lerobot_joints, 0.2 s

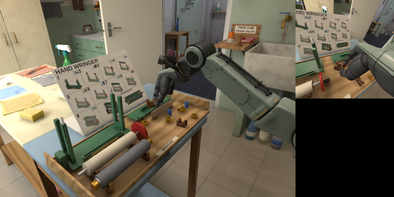R joints 56 2 118 -8 -77 46, 386 -437 936, 41 -4 -91, -9 -100 0, 7, tips 19 36 148, 21 73 150, 8 52 79, -13 50 70. Torso joints 692. Base. Camera 540 224 1282, -16 -88 -45, -98 20 -4
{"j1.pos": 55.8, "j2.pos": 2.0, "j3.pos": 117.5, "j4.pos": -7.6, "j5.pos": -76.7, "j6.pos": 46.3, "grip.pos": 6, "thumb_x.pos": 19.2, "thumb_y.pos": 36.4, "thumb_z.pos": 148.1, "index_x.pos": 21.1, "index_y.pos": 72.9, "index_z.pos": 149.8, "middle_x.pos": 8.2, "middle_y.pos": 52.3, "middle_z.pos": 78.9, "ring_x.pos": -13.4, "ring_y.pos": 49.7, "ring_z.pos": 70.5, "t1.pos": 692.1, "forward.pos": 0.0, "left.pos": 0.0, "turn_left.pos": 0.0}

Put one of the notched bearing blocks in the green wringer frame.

{"j1.pos": 47.3, "j2.pos": 9.6, "j3.pos": 116.5, "j4.pos": -20.3, "j5.pos": -87.2, "j6.pos": 60.7, "grip.pos": 0, "thumb_x.pos": 21.2, "thumb_y.pos": 51.8, "thumb_z.pos": 143.4, "index_x.pos": 23.6, "index_y.pos": 58.3, "index_z.pos": 145.0, "middle_x.pos": 8.2, "middle_y.pos": 53.3, "middle_z.pos": 76.7, "ring_x.pos": -13.4, "ring_y.pos": 50.2, "ring_z.pos": 68.8, "t1.pos": 692.0, "forward.pos": 0.0, "left.pos": 0.0, "turn_left.pos": 0.0}
